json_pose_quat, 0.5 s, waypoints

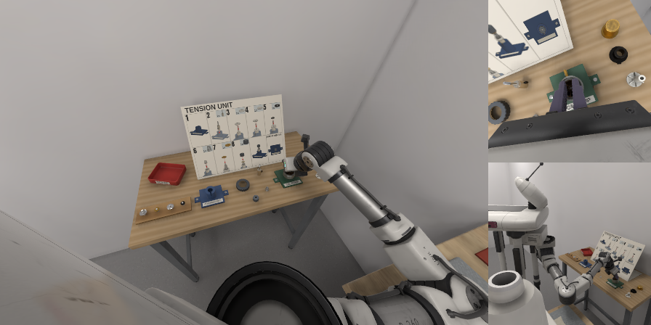R 742 15 61, 49 25 -83, 46 -89 0, 12. Base. Head 21 45. Camera 246 29 555, 66 25 -71, 36 -93 0
{"arm": {"position": [0.742, 0.015, 0.061], "rotation": [0.068, -0.929, -0.229, -0.282], "gripper": 0.012}, "base": [0.000, 0.000, 0.000], "head": [0.369, 0.789]}

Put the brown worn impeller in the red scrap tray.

{"arm": {"position": [0.740, 0.019, 0.088], "rotation": [0.068, -0.929, -0.231, -0.281], "gripper": 0.000}}
